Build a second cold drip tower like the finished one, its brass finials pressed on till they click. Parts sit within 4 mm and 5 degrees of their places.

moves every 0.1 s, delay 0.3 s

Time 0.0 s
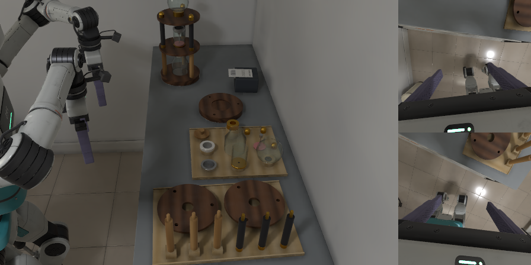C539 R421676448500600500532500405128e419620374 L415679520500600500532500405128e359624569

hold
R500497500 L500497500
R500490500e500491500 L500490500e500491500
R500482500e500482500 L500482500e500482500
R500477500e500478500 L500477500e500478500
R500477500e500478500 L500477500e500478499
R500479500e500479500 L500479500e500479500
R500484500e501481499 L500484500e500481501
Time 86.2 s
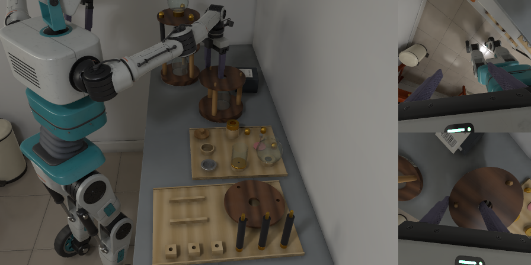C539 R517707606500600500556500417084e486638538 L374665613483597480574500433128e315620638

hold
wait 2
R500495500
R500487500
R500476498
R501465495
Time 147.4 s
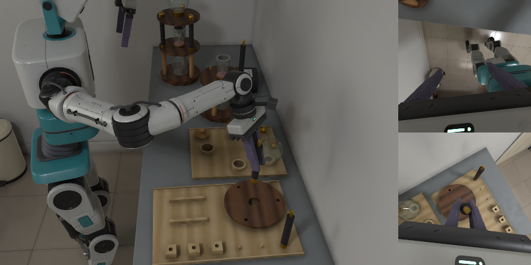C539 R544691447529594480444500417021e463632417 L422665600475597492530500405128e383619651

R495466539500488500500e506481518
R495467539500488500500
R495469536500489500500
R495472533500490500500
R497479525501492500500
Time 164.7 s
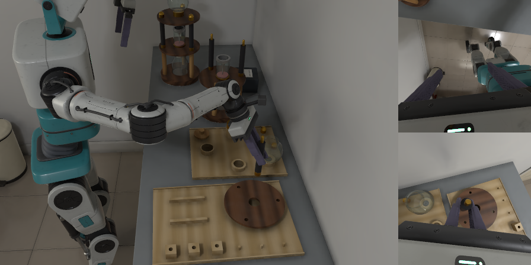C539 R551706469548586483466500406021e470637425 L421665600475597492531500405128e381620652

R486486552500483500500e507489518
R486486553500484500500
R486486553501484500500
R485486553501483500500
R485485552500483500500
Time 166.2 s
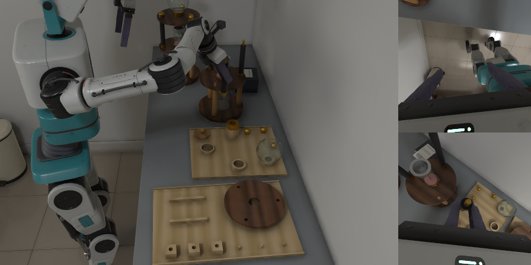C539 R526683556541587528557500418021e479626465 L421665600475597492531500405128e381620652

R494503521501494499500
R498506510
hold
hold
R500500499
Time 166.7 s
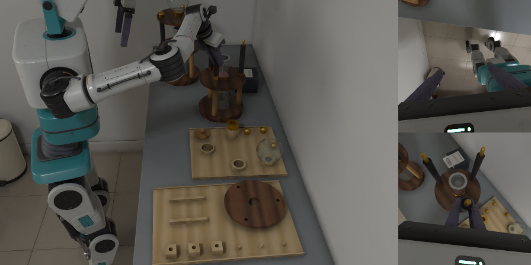C539 R519679577533587537575500433021e478627480 L421665600475597492531500405128e381620652

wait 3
R500500499
hold
hold
R499500500
hold
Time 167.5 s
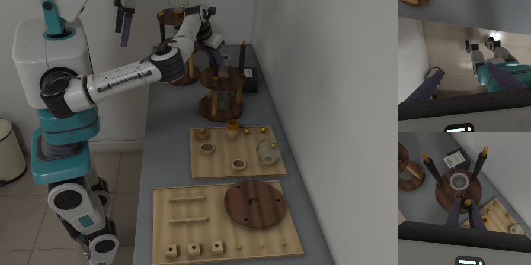C539 R519680578534587537575500433021e478628480 L421665600475597492532500405128e381620652

R500501500
R500505500
R500510500
R500510500
R501508500
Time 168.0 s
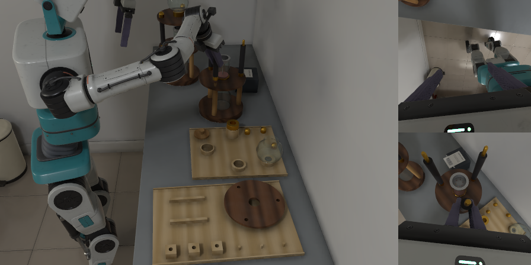C539 R519681578534587537575500433021e478628480 L421665600475597492532500405128e381620652

R500507500
R500507500
R500509500
R500509500
R500506500
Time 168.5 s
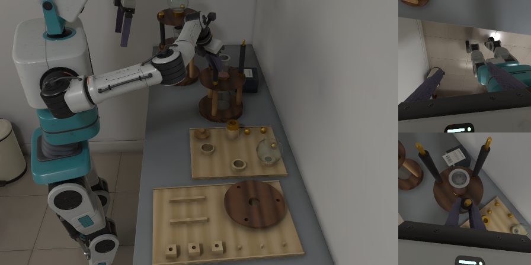C539 R519686578534587537575500434021e479630480 L421665600475597492532500405128e381620652

hold
hold
R500503500500500501513
hold
hold
hold
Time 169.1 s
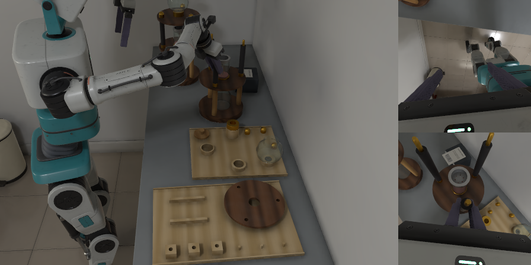C539 R519688578534586537575500433021e479631480 L421665600475597492531500405128e381620652

hold
hold
R500498500
R500491500
R500482500
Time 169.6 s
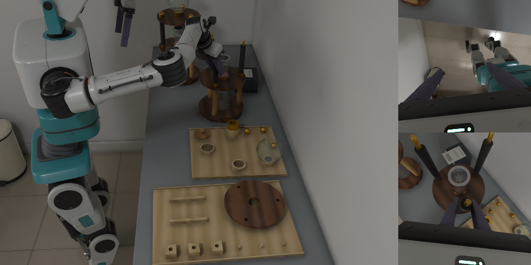C539 R519689578533587537575500433034e479632480 L421665600475597492532500405128e381620652

R500471500
R500462500
R500457501
R500457501
R500457500
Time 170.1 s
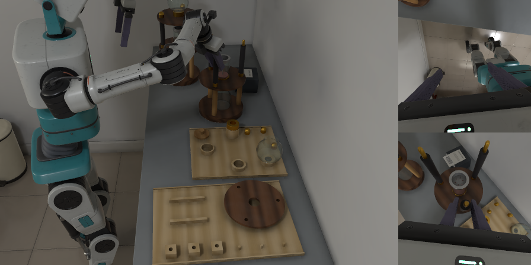C539 R519681578533587537575500433034e479628480 L421665600475597492532500405128e381620652

R500459497
R502474486500504501500
R504492472500509503540
R507508459500513505540
R507517452500515506540e505501463
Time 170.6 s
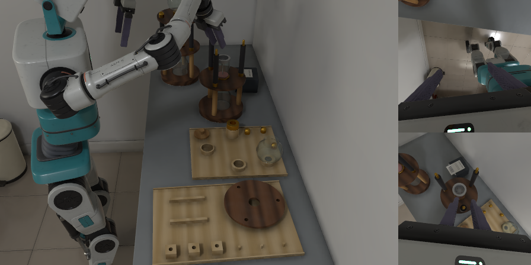C539 R519658578533587537575500433034e475618483 L421665600475597492531500405128e381620652

R507522450499516506540
R506522450499516506540
R506522450499516507530
R507522449499516507500
R507522449499516506500
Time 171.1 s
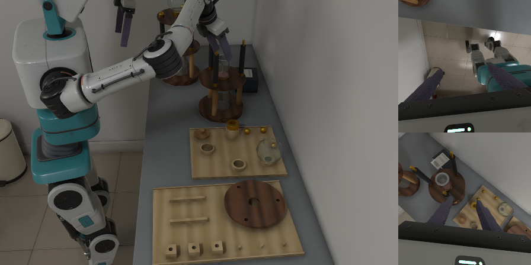C539 R523661556534590529556506418074e476618467 L421665600475597492532500405128e381620652

R506522450499516506500
R506522450499516507500
R506522450499516507500
R506521450500516506500e492508471
R506521450500516506500e491507473
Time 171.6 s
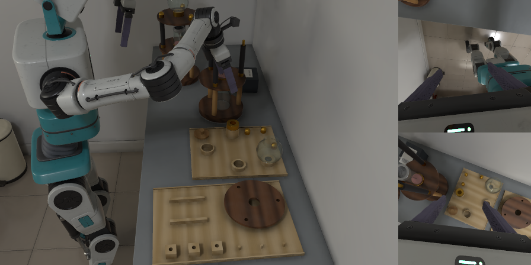C539 R526674528530593519528510404104e476623448 L421665600475597492532500405128e381620652

R506521450499515506500
R505522450499515507500
R505522450499516506500
R506521450499517506500
R506521450499516506500
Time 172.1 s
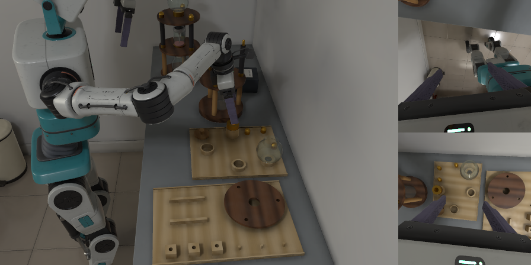C539 R530685500523597510496511401104e472629432 L421665600475597492532500405128e381620652

R506521451499516506500
R505521452499516506500
R505520454499516506500e494505491
R503519461499517506500
R502517470500517506500
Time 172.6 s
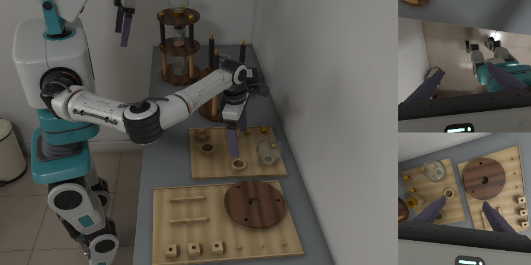C539 R533697473513599504465508407104e467635422 L421665600475597492532500405128e381620652

R502520474500514506500
R503523475499511504500
R504533475499506502500
R504542475
R503546480
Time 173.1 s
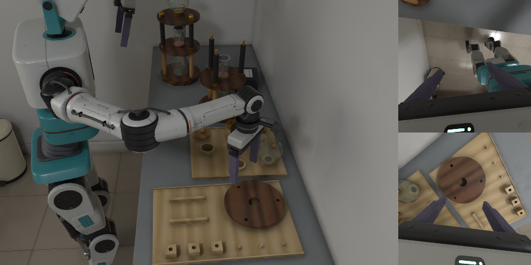C539 R535708453502600501438502422104e466639419 L421665600475597492532500405128e381620652

R502544488
R501534495
R500522498
R500510500
R500503500
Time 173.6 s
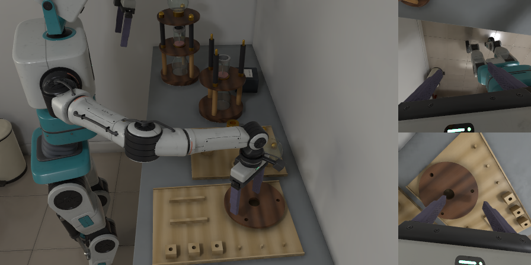C539 R537730441499600500434500425104e467647419 L421665600475597492532500405128e381620652

hold
hold
R500505500
R500511500
R500514500
